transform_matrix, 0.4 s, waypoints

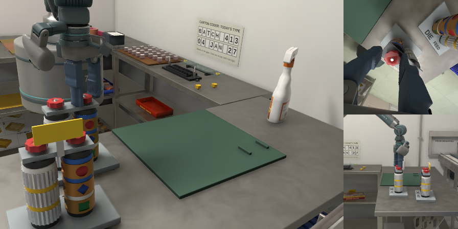R 531 -372 190, 0 0 -100, 9 -100 0, 45. Camera 1083 -843 477, -48 78 -41, 83 55 7
matrix: 0.996 0.087 -0.002 0.531 0.087 -0.996 0.004 -0.372 -0.002 -0.004 -1.000 0.190; gripper: 0.045

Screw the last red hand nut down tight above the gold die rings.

matrix: 0.646 0.763 -0.007 0.545 0.763 -0.646 0.002 -0.367 -0.003 -0.007 -1.000 0.191
